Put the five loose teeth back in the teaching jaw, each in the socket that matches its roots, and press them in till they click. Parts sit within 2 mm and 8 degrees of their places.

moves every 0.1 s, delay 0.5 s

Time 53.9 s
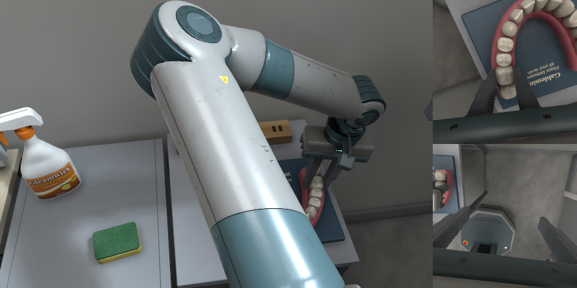C551 R613625365500600499600500502128e693574345 L555681364493600501400493507030e488572341

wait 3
L500499498
L500496499
L500488499
L500477499
L501467497e498481493
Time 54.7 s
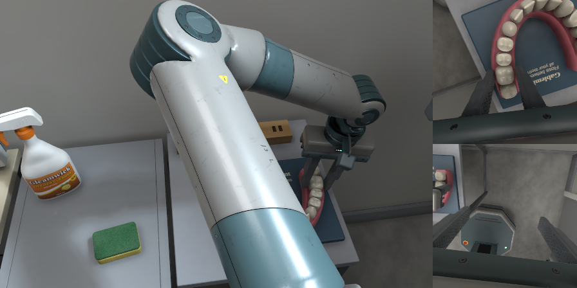C551 R613625365500600499600500502128e693574345 L555680364493600501400493507041e488572341

L502459491500500500523e497475490
L504455484e497471488
L506456478
L506461475
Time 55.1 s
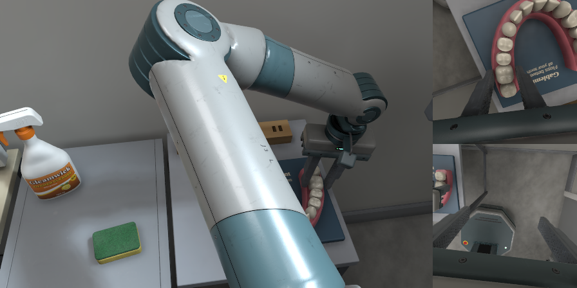C551 R613625365500600499600500502128e693574345 L555678364493600501400493507041e487570340

L506470478
L504479483
L502487489
hold
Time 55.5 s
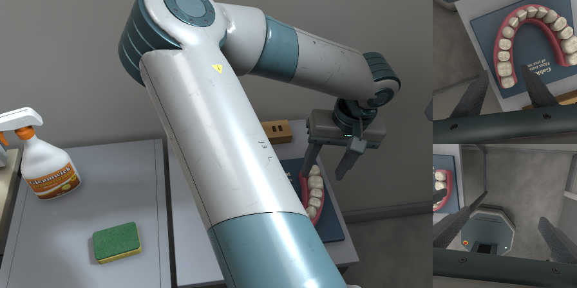C551 R613625365500600499600500502128e693574345 L556664360493600501400493507064e486560336

hold
hold
hold
hold
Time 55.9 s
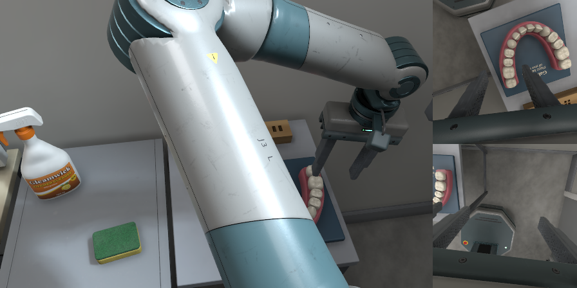C551 R613625365500600499600500502128e693574345 L557654354493600501400493507064e485554333

hold
hold
hold
hold
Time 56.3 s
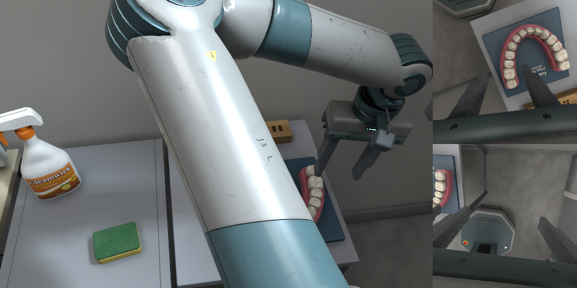C551 R613625365500600499600500502128e693574345 L557653353493600501400493507064e485554333

hold
hold
hold
hold
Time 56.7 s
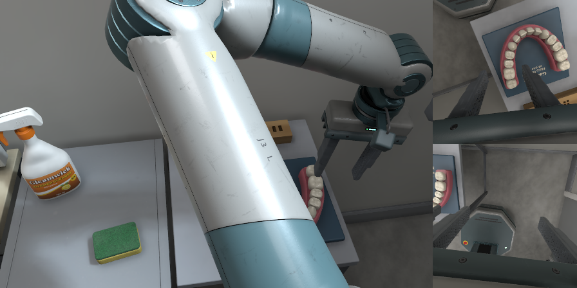C551 R613625365500600499600500502128e693574345 L557653353493600501400493507064e485554333

hold
hold
hold
hold
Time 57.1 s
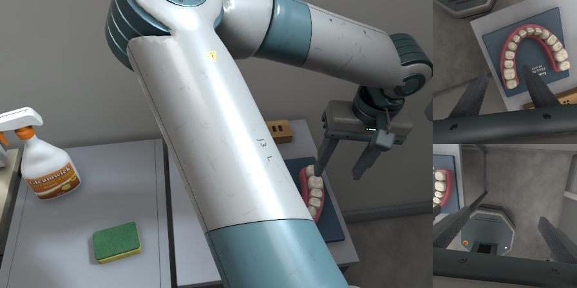C551 R613625365500600499600500502128e693574345 L557653353493600501400493507064e485554333

done
